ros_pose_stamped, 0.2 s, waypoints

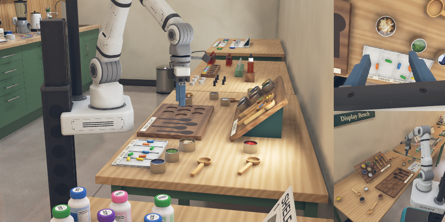R 308 -442 184, 0 0 -100, -3 -100 0, 62. Base. Camera 58 -1883 541, 13 96 -26, 99 -14 -1
pose: {position: {x: 0.3079, y: -0.4420, z: 0.1841}, orientation: {x: -1.000, y: 0.014, z: -0.001, w: 0.000}}
gripper: {position: 0.0616}
base: {forward: 0.0000, left: 0.0000, turn_left: 0.000}

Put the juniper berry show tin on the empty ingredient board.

pose: {position: {x: 0.2839, y: -0.4829, z: 0.1609}, orientation: {x: -1.000, y: 0.017, z: 0.000, w: -0.004}}
base: {forward: 0.0001, left: 0.0000, turn_left: 0.000}
